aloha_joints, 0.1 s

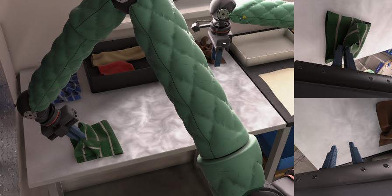R joints 101 12 -89 89 -79 93 -14, 746 166 143, 0 0 -100, 100 3 -1, 33. L joints 146 22 128 110 42 67 -74, 496 664 46, 11 -55 -83, 17 -81 56, 7. Torso joints 550. Camera -356 519 943, 75 -7 -66, -9 -100 0
[2.542, 0.383, 2.238, 1.911, 0.728, 1.175, -1.289, 0.06, 1.765, 0.206, -1.557, 1.562, -1.385, 1.626, -0.243, 0.30, 0.550]

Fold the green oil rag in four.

[2.528, 0.382, 2.238, 1.914, 0.733, 1.140, -1.299, 0.04, 1.766, 0.206, -1.557, 1.562, -1.385, 1.626, -0.243, 0.30, 0.550]
